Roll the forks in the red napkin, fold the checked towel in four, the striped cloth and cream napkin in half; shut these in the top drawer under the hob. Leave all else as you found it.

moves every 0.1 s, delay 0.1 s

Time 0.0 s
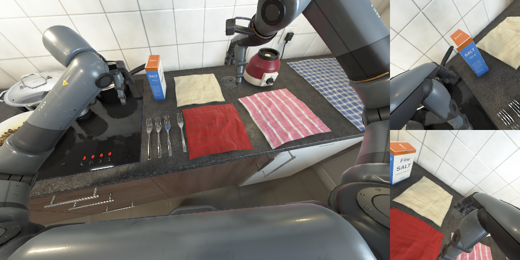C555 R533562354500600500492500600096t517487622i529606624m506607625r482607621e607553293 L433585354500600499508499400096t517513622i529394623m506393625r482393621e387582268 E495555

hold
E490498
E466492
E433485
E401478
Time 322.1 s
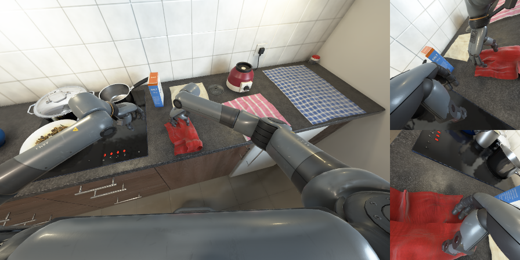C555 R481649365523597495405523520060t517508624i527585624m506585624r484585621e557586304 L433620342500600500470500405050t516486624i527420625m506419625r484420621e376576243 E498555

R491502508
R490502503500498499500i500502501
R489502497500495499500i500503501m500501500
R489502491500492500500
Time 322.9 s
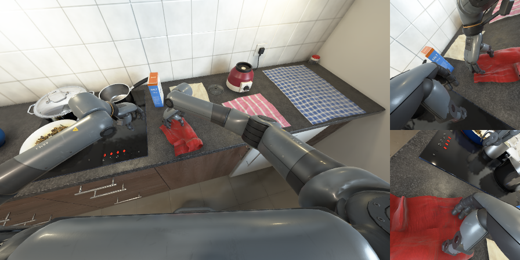C555 R472648362523597500403523503060t517508624i527584625m506585624r484585621e549584305 L433620342500600500470500405050t516486624i527420625m506419625r484420621e376576243 E498555

R493502484499486499500i500504499
R494502484499486499500
R496502484500486500500i500504500
R497502484500486500500
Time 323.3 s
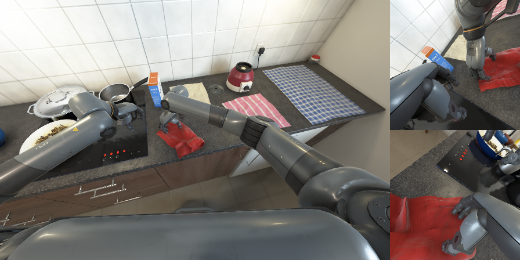C555 R469649356523597504404524485061t517508624i527586624m506585624r484585621e548584305 L433620342500600500470500405050t516486624i527420625m506419625r484420621e376576243 E498555

R498502483500485499500
R499502485500488499500
Ri500502501
R501502498499498499500i500501501
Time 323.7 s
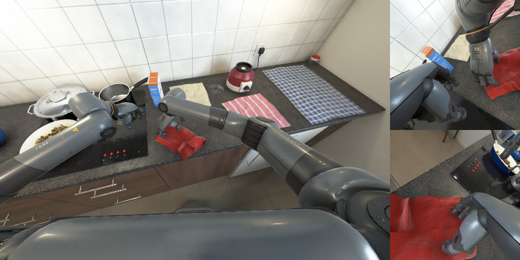C555 R468649350522597509408523468061t517508624i527586624m506585624r484585621e549585305 L433620342500600500470500405050t516486624i527420625m506419625r484420621e376576243 E498555

hold
hold
R499503493500495499500i500501500
R498502486500489499500
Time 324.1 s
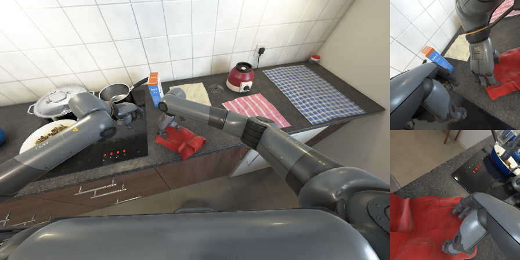C555 R468648350522597508409523467061t517508624i527586625m506585624r484585621e549585305 L433620342500600500470500405050t516486624i527420625m506419625r484420621e376576243 E498555

R499502483500487499500
R501502484500487499500i500501499e504499500
R502502484500487500500e505499501
R504502485500487500500
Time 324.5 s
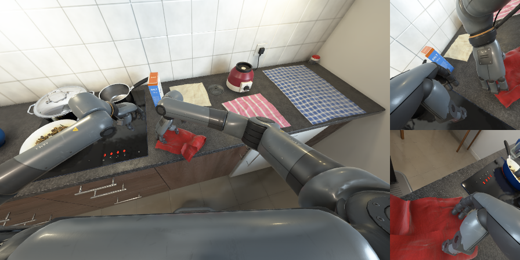C555 R468649343520597512417523450060t517508624i527584625m506585624r484585621e549585305 L433620342500600500470500405050t516486624i527420625m506419625r484420621e376576243 E498555

R506501485500487499500i500502500
R507501485500487499500
R507501485500489500500
R509501486500490499500
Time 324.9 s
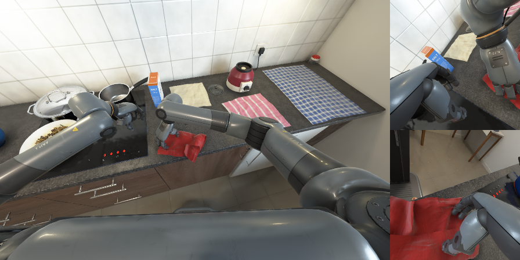C555 R470649337517597516427523435061t517508624i527585624m506585624r484585621e552585304 L433620342500600500470500405050t516486624i527420625m506419625r484420621e376576243 E498555

R510501486500490499500
R511501487500491500500i500502501
R507501492
R503502497500498499500
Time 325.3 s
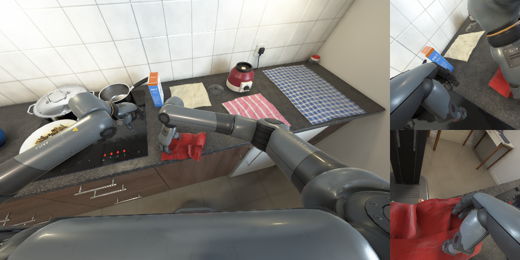C555 R473649331515597518436524426061t517508624i527585625m506585624r484585621e557586304 L433620342500600500470500405050t516486624i527420625m506419625r484420621e376576243 E498555

R501502500
hold
R501501500500500500500
R502495501500502500500
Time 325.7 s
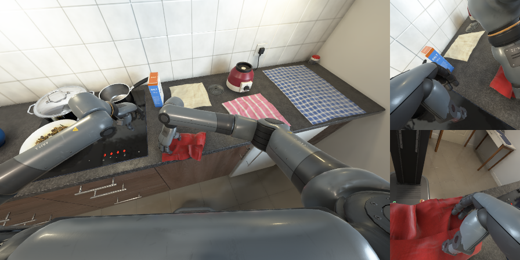C555 R473648331515597518437524426061t517508624i527585625m506585624r484585621e557586304 L433620342500600500470500405050t516486624i527420625m506419625r484420621e376576243 E498555

R502489502499504501500i500502499
R502486502498505502500i500499499
R503488501498505501500t500501500i500500499m500499500
R504490501499510501500i500498500
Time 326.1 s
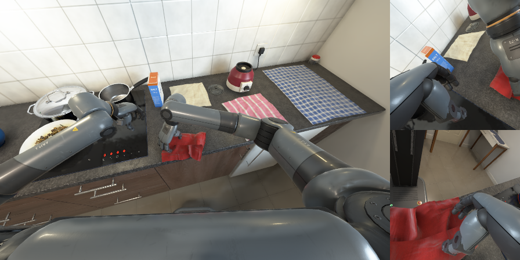C555 R474644331514598515433521429061t517508624i527586624m506585624r484585621e559586304 L433620342500600500470500405050t516486624i527420625m506419625r484420621e376576243 E498555

R505492500500515501500m500500501r500499500
R508493500500517501500m500499500
R510493500499517502500t500501500m500499500r500499500
R511494500499517502500
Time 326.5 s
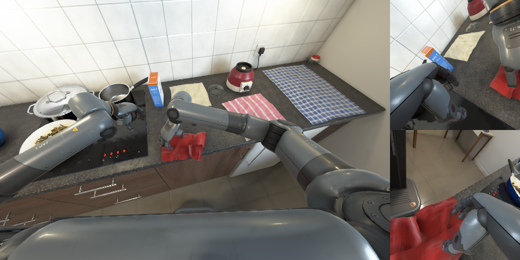C555 R477640331516598511418519446059t517509624i527584624m506584625r484585621e565587303 L433620342500600500470500405050t516486624i527420625m506419625r484420621e376576243 E498555

R512495500500517501500i500499500r500499500
R513495499500517501500t500501500
R514495499499517501500
R515496499499518501500 L501500499499498500500
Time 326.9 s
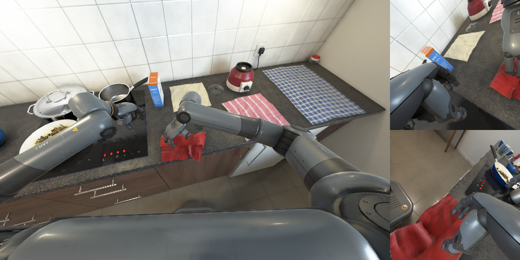C555 R483638331516599507407517468058t517509624i527584624m506584625r484584621e574589299 L433620342500600500470500405050t516486624i527420625m506419625r484420621e376576243 E498555

R515496499500518501500i500499500r500499500 L502500499499496500500
R514497499500517501500t500501500m500499500 L503501498499496500500
R514498499500517501500m500499500e519501489 L503502497498496500500
R513498499500517501500t500505500i500497500m500499500 L504503495498496500500
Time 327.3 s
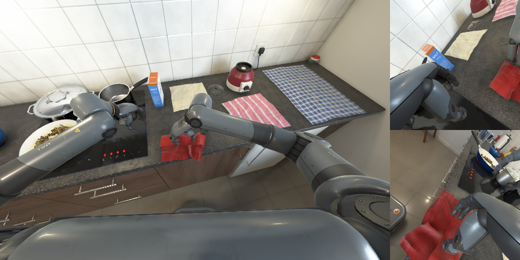C555 R489637330515599502401515494057t517510624i527583625m506584625r484583621e583591294 L434620341500600498475498403050t516486624i527420625m506419625r484420621e376577244 E498555

R512499499499517502500t500501500i500499500r500499500 L505504494499496500500
R511499499499517501500m500499500 L507504493499495500500
R511500498500516500500 L508505492498495501500
R510500498500516500500 L509506491498496501500
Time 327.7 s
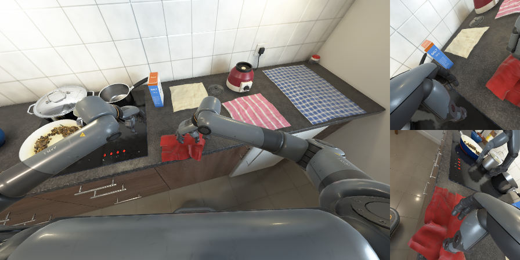C555 R494636330513599497403513520054t517512624i527582624m506583625r484582621e590592288 L436622338500600496482496402050t516486624i527420625m506419625r484420621e377579244 E498555

R510500498500517500500m500499500 L510506491498496500500
R510500498500517500500 L511507489498496500500
R510500498500517499500t500501500i500499500r500499500 L511507489498496500500
R510500498500516499500 L512508488498496500500
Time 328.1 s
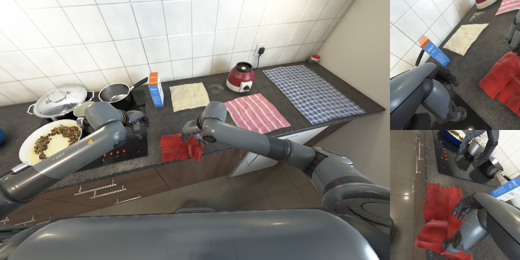C555 R499636329512599494411513544054t517511624i527582624m506582625r484582621e594595282 L441625334500600493488493401050t516486624i527420625m506419625r484420621e379582244 E498555

R509500498500516500500 L513508487498496500500
R510500497500517500500m500499500 L514509486498496500500
R510500497500517500500r500499500 L514510485498495500500
R509500497501517500500 L515510485499495500500
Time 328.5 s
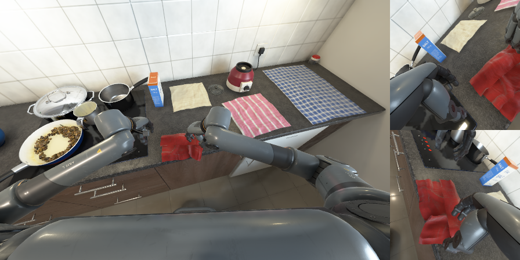C555 R503636327510599491425514565052t517512624i527581625m506581625r484582621e596597277 L446628328500600490494490401050t516486624i527420625m506419625r484420621e381586244 E498555

R508500497500516499500 L515510485499496501500
R508500497500516499500t500501500 L516510484498496500500
R509500497500517500500 L516511484498496500500
R509500497500517500500t500504500i500498500m500499500 L516511483498496500500e507509501
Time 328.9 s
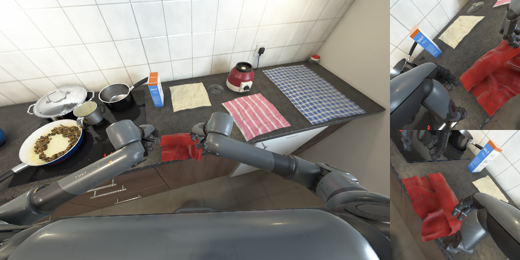C555 R507636326508599489444514582052t517513624i527581625m506581625r484581621e596600272 L453633321501599488501488401050t516486624i527420625m506419625r484420621e384592243 E498555

R508500497500515500500t500501500i500499500 L516510483498496500500
R505501498500509500500 L510506490
hold
R499500500
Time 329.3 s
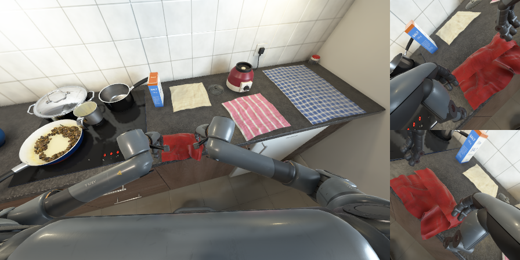C555 R509636325505599488460513591049t517514624i527580625m506580625r484581621e596603268 L458636315501599487506487401050t516486624i527420625m506419625r484420621e387596243 E498555

R499500500500500499500
hold
hold
R495505493499499500500 L503508496500501500500
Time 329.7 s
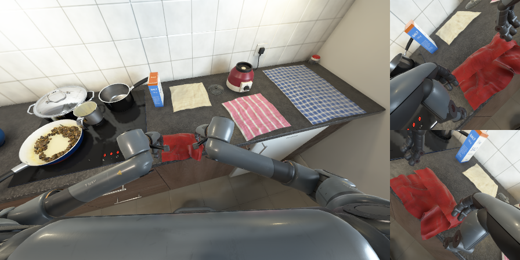C555 R509636325506599488460514591049t517514624i527580625m506580625r484581621e596603268 L458636315501599486506486401050t516486624i527420625m506419625r484420621e387596243 E498555

R490511487499498500500 L506516493499502500500
R490513486499498499500 L506517492499502500500
R491513488499498499500 L505515493499502500500
R493512491498497500500 L504514495499502500500
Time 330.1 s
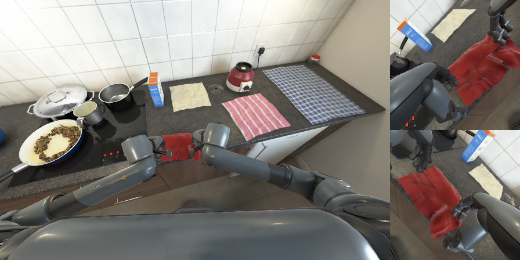C555 R506641320507599486458515589049t517514624i527580625m506580625r484581621e594605268 L460642313501599485503485401050t516486624i527420625m506419625r484420621e388597242 E498555

R495510494498497500500 L503512496499502500500
R497510496 L502511498
R499510498 L501510499
R499509499 L501509499
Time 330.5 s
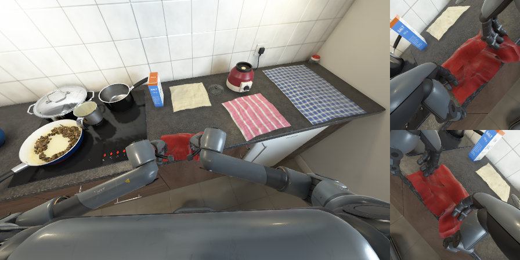C555 R504646318508598485455517588049t517514624i527580625m506580625r484581621e593606267 L461648311500599484501484401050t516486624i527420625m506419625r484420621e389598240 E498555

R499508499 L501508499
R500508499 L500507499
R500507499 L500505499
hold
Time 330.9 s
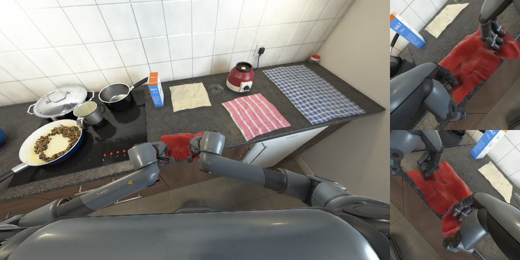C555 R503649317508598485456517588049t517514624i527580625m506580625r484581621e592607265 L462651311500599484501484401050t516486624i527420625m506420625r484420621e389599239 E498555

R500501500
hold
L500502500
hold
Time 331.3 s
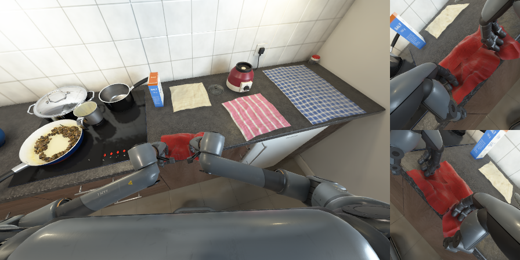C555 R503650317508599485456517588049t517514624i527580624m506580625r484581621e592607265 L462651311500599485501485401050t516486624i527420625m506420625r484420621e389599239 E498555

R500501500
R500502500 Li500500499
R501502501500499500500 L500502499
R502502501500497500500 Lm500500499
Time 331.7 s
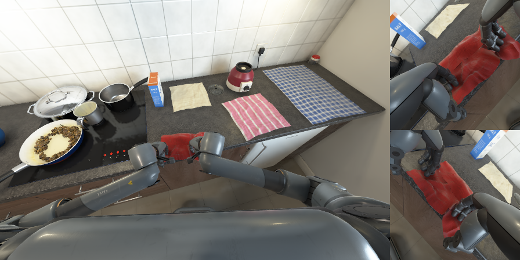C555 R503650318508599485455517588049t517514624i527579624m506580624r484581621e592607265 L462651311500599485501485401049t516486624i527420624m506420625r484420621e389599240 E498555

R503502501500496499500m500501500 L500502498
R505501502500497499500i500501501 L500501498i500500501
R507501503499497500500 L501501497m500500501
R508502503499497500500 L501501497i500500501
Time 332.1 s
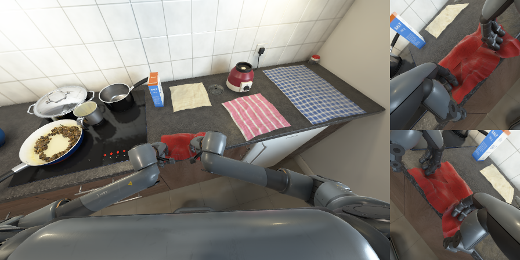C555 R505650318508599486451516586049t517514624i527579625m506580624r484581621e594606265 L462651311500599485501485401050t516486624i527420624m506420624r484420621e389599239 E498555

R509502504500496499500i500501500 L501502496
R511502505500496499500 L501502496
R513502505499497500500 L501502495
R514502506499497500500 L500502494
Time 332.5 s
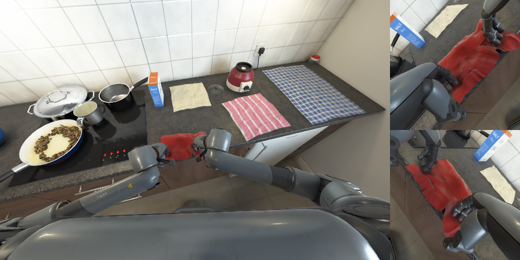C555 R509650320509599486446516582050t517514624i527580625m506580624r484581621e599603265 L463651309501599485501485401050t516486624i527420625m506420625r484420621e389599238 E498555

R514502506499497499500i500501500 L500502494
R514502506500497499500 L501502494
R510502504 Li500501500
L500502498
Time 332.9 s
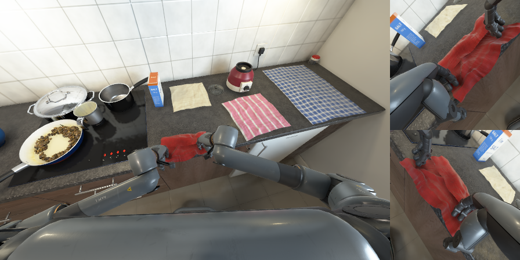C555 R514650322510599487443516580050t517514624i527580625m506580624r484581621e602600265 L463651307501599485501485401050t516486624i527420625m506420625r484420621e389599237 E498555

hold
hold
R502502498499502499500
R502502495499504499500
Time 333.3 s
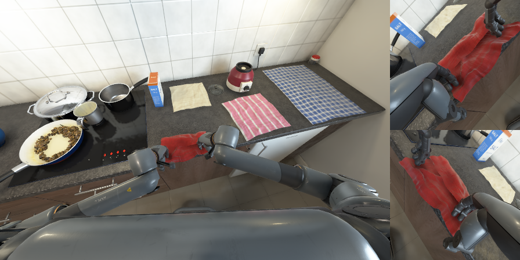C555 R514650322510599487443516580050t517514624i527580625m506580624r484581621e602600264 L463651307501599485501485401050t516486624i527420625m506420625r484420621e389599237 E498555

R502502494499504500500 Li500501500
R501502494499504500500e501500497
R501502496500505499500i500499500 Li500501499m500499500
R501502497500505499500 L500502500500500500500
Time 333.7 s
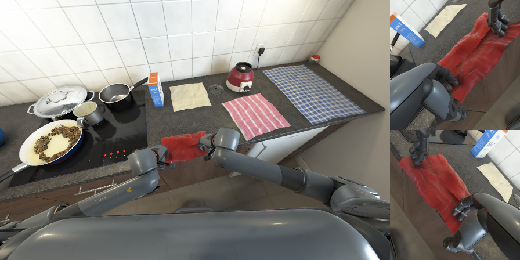C555 R515650320509599486448516584050t517514624i527581625m506580624r484581621e602600263 L463651307500599485501485401050t516486624i527420625m506420625r484420621e389599237 E498555

R501501497503504501500 L500500499503499500500
R501499497506504503500 L501498499506497501500m500499500
R500497497507504504500i500499499 L502497499507497501500i500499501
R500496498509503505500i500499500 L503497499509497500500
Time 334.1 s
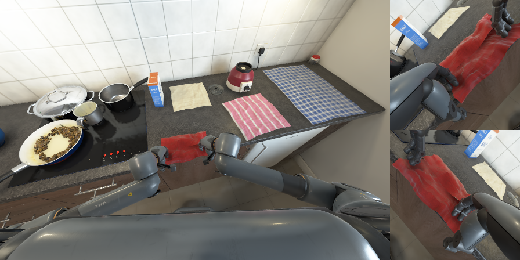C555 R515649319505600492453510588050t517514624i527580625m506580624r484581621e603601258 L463650306500600491504491400049t516486624i527421624m506420625r484420621e389599234 E498555

R500498499512503506500 L502498499512498500500e500499488
R499501499514503507500 L502501498515499501500
R499503498515502507500 L502503499517500501500
R499504498516501507500 L502505499517500501500
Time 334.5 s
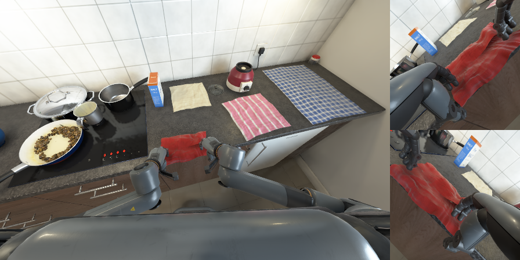C555 R514649319496599510457489590050t517514624i527579625m506580624r484581621e605603249 L464650307499599510506510401050t516486624i527420625m506419624r484420621e390600229 E498555

R499505499516502508500 L502506499517500501500e502500487
R499506500516502508500 L502507500517500501500e502501490
R499506501516502508500i500501500 L502507501517500501500e504502492
R498506500515502507500 L502506501517500501500
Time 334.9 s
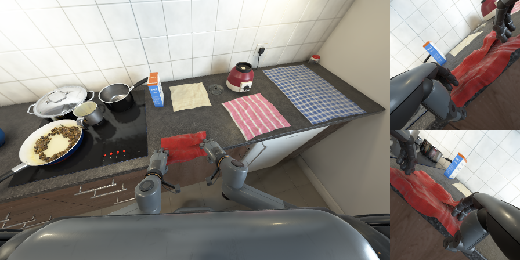C555 R514651320485593534462463585050t517514624i527579625m506580624r484581621e603605233 L465652308498593536506536407050t516486624i527420625m506419624r484420621e391600223 E498555

R498506500514501506500 L501505501515500501500
R499505501513500506500i500499500m500499500r500499500e475509466 L501505501513500501500i500501500m500501500
R499505501512500505500i500499500e482505478 L502505502513500501500
R499507501511500505500e496501496 L502505502513500501500
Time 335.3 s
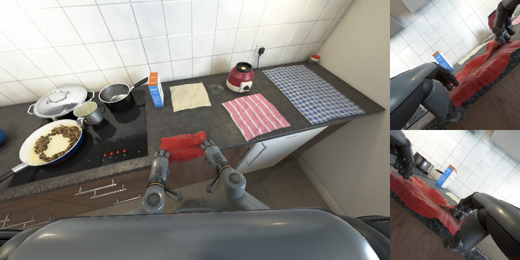C555 R513653321478583552467444576050t517514624i527580625m506580624r484580621e594609217 L466654309496583556505556417050t516486624i527420625m506420624r484420621e393601222 E498555

R498507501511500505500e512497516 L502505502512500501500
R498506501511499505500t500501500i500499500e520495528 L502505503512500500500t500499500r500501500
R498504501511499506500 L502505503512501500500
R498504502511499506500 L501505502512501501500
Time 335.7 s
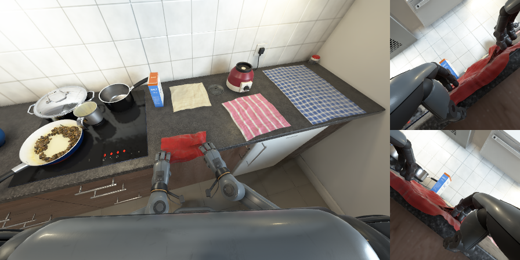C555 R512655321473571565471430565049t517514624i526579625m506580624r484580621e596609221 L466656310495571571504571429049t516486624i526421625m506420624r484420621e395604223 E498555

R497504502511500505500 L501504502512500501500
R498504501511500505500 L501504503511500501500
Ri500501500 L501503502507500500500
R500501500502500501500 L500501501502500500500
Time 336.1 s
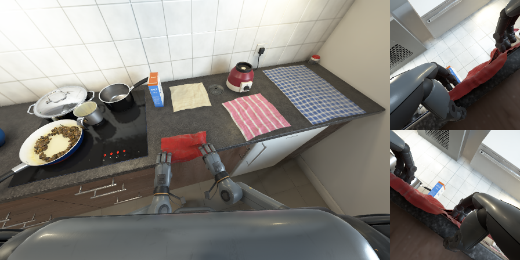C555 R511657322468558575477418553048t517515624i526579625m506580624r484580621e598609230 L467657311495558582503582442049t516486624i526421625m506420624r485420621e399607226 E498555

R499500500 Lt501500500
hold
hold
hold
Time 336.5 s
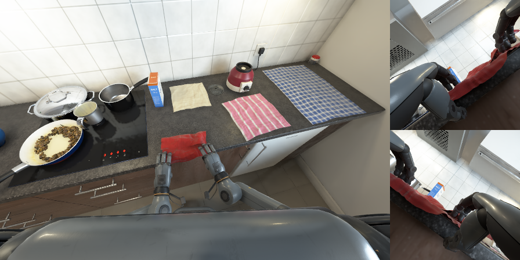C555 R511656322468557576477418552048t517515624i526579625m506580624r484580621e598609231 L467657312495557582503582443049t517486624i526421625m506420624r485420621e399608226 E498555

R501499500t500501500i500499500r500497500 L500499500t500499500i500501500r500504500
R501498499t500505500i500497500m500499500r501494500 L500498499t500494499i500503499m500501500r501506500
R501497498t500502500i500498500m500498500r500498500 L500497499t500493499i500504499m500502500
R501497498t500504500i500495500m500495500r500495500 L500497499t500493500i500504500m500502500
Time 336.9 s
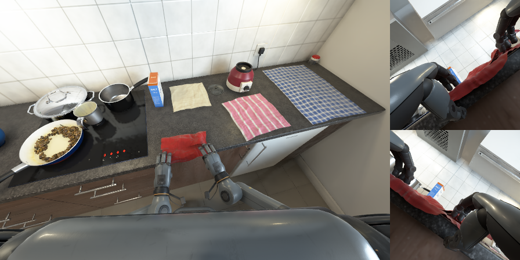C555 R511656322468557575477418552045t517517624i526578625m506579624r485576621e598609231 L467657311495557582503582443046t517484623i526423624m506421624r485425621e399607226 E498555

R500497499t500504500i500495500m500495500r500496500 L500497499t500494500i500503500m500503500r500502500
R500497499i499495500m500495500r500495500 L500497499i500503500r500502500
R501497499t500504500i500495500m500495500r500496500 L500497499t500494499i500503500m500503500r500503500
R501498499t500504500i499494500m500495500r500495500 L500497499i500503500m500503500r500503500
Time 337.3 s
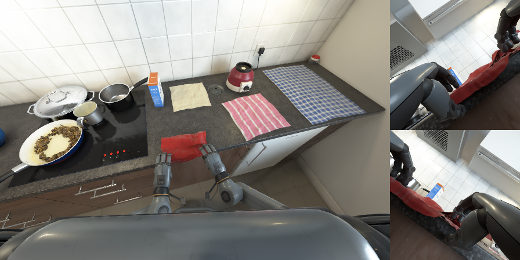C555 R511655321468557575477418552035t517521624i526572625m506573624r485572621e599608230 L467655311495557582503582443038t517480624i526427624m506424624r485428621e398607226 E498555

R501498499t499504500m500495500 L500498499t500495499i500503500m500503500r500503500
R501497498t499504500i500495500m500495500r500495500 L500498499t500495500m500503500r500503500
R501497498t500504500m500495500 L500498498i500502500
R500498499t500505500i500495500m500495500r500495500 L500498498t500496500i500502500m500502500r500502500
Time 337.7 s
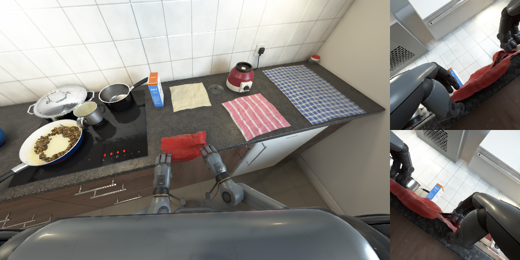C555 R512653321468557575477418552025t517525624i525566625m506567624r486566621e599608229 L467654310495557582503582443030t517476623i526430624m506428624r485431621e398607225 E498555

R500498499t500505500m500496500 L500498499t500496500i500503500m500503500r500503500
R501497499t500505500i500495500m500495500r500496500 L500497499t500496500i500503500r500503500
R501498499t500505500 Lt500496499i500503500m500503500r500503500
R501498499t500504499i500496499m500499500r501494500 L500498498t500496499i500503500m500503500r500503500
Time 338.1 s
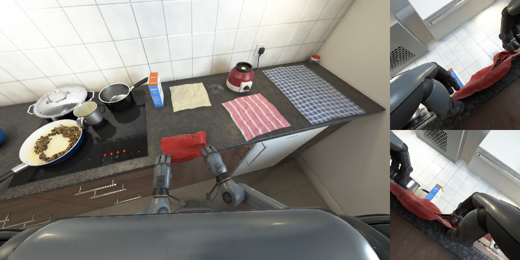C555 R512652320468557575477418552013t517531624i525561625m506561625r486561621e600607229 L467653309495557582503582443023t517472623i525433624m506431624r486435621e397606225 E498555

R500498499t500502500i500497500m500498500r500498500 Lt500496499r500503500
R500498499t500504500i500495500m500495500r500495500 L500499498i500502500m500502500
R500499498r500494500 L500498499t500496499i500503499m500502499r500502500
R501499498t500505500i499494500m500495500 L500498499t500503501i500501500m500502500r500503500
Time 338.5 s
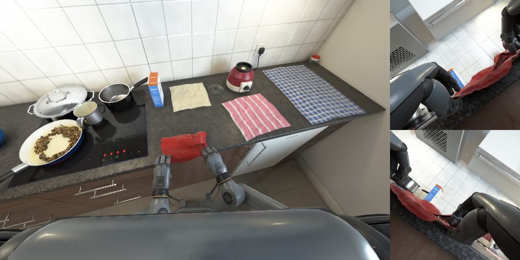C555 R512652320468557575477418552005t517535624i524556625m506557625r487557621e600607228 L467653309495557582503582443016t517468622i525436624m506433624r486438621e397606224 E498555

Rt500505500i499494500m500495500r501494500 L500499499t500501502i500503501m500504501r501506500
Rt500505500i499494499m500495500r501494500 Lt500500502i500502501
Rt500505500i500494499m500495500 Lt500497500i500504500m500505500r501506500
Rt500507500m500495500 Lt500495500i499506500m500506500r501506500
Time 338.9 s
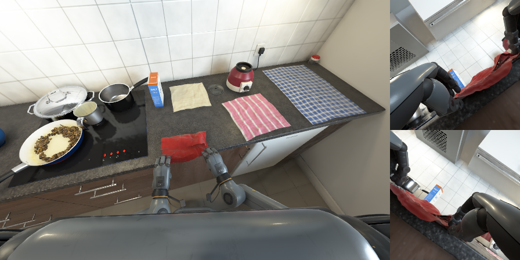C555 R512651319468557575477418552000t516538624i524552625m506552625r487549622e601607228 L467652308495557582503582443013t517468624i525439625m506437625r487443621e397606224 E498555

Rt501506499i500496499m500498499 Lt500495500m500506500r501506500
Rt502514495i499492497m500495497 Lt500496500i499506500m500506500r501506499
Rt503522492i499488495m500493496 Lt500495500i499506500m500506500
Rt503524490i499486494m500492496 Lt500494500i499506500m500506500
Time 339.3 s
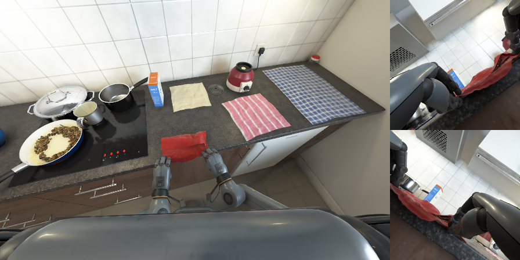C555 R512651319468557575477418552000t516539625i524550625m506550625r487547621e601607228 L467652308495557582503582443002t517464624i524445625m506445625r487451621e397606224 E498555

Lt500499500i499507499m500506500r500501500
Lt500495499i500504499m500502499
Rt504522492 Lt501489496i499507497m500503498
hold
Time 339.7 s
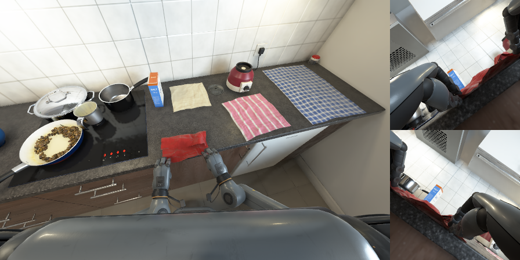C555 R512651319468557575477418552000t515542624i524550625m506551625r487547621e601606228 L467652308495557582503582443000t517463625i524449625m506450625r487452621e397606224 E498555

Lt501489497
hold
hold
R500496502497500499500 L499496502497499500500
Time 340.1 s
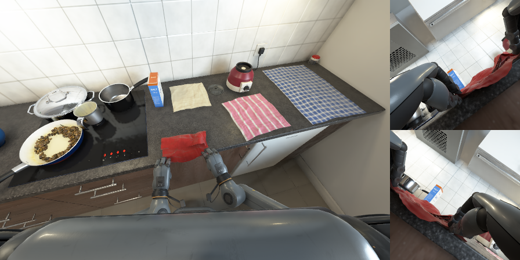C555 R512651319468557575477418552000t515542624i524550625m506551626r487547621e601607228 L467652308495557582503582443000t516462624i524449625m506450624r487452621e397606224 E498555

R500492503494500497500 L499491503493499500500
R500490503492500496500 L498488504492500500500
R500490504492500496500 L498487504492501499500
R498488506490500496500e485506476 L499485505490500499500t501489496i499508497
